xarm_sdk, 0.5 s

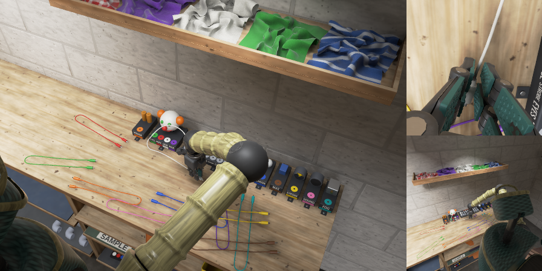R 800 -188 892, 4 0 -100, 92 -38 4, 12. Camera -117 -545 2249, 63 22 -75, 33 -95 0
arm.set_servo_cartesian([799.7, -188.4, 892.3, 177.9, -1.0, 67.5])
arm.set_gripper_position(89)

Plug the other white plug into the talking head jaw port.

arm.set_servo_cartesian([796.1, -144.0, 995.0, 164.8, -13.9, 50.9])
arm.set_gripper_position(0)
